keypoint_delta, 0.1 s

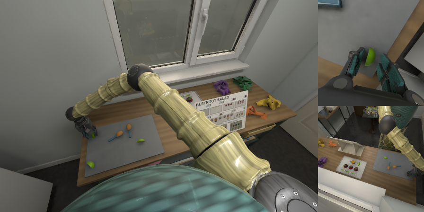R -487 783 436, 1 100 0, -90 1 -45, 45. Base. Head -15 48. Camera 819, 0 74 67, 100 0 0

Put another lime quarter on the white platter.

R500506499500500500500500500 B500500500
